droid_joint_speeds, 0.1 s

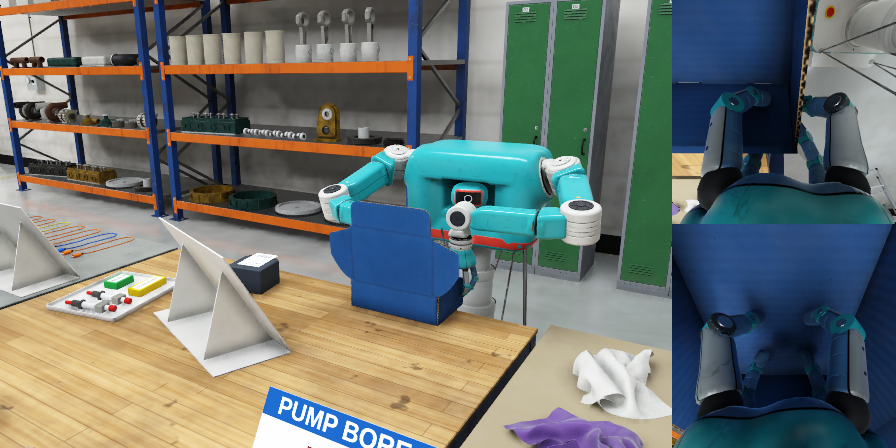R joints 72 27 -67 86 74 -91 115, 468 -67 815, 0 0 -100, 72 -70 0, 58, tips 0 -36 123, 36 0 123, 0 36 123, -36 0 123. L joints 74 39 -71 111 -101 89 -49, 389 100 841, 0 0 -100, -70 -72 0, 28, tips 0 23 121, 28 0 123, 0 -19 120, -18 0 120. Torso joints 388. Base. Camera 1825 674 1454, -80 -54 -26, -56 83 -2

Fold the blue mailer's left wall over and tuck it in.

[0.00, 0.00, 0.00, 0.00, 0.00, 0.00, 0.00, 0.50, 0.000, 0.000, 0.000, 0.000, 0.000, 0.000, 0.000, 0.000, 0.000, 0.000, 0.000, 0.000, 0.01, 0.03, 0.02, 0.06, 0.02, 0.02, 0.03, 0.93, 0.000, -0.009, -0.004, -0.025, 0.000, -0.016, 0.005, 0.014, -0.006, 0.011, 0.000, -0.007, 0.000, 0.000, 0.000, 0.00]
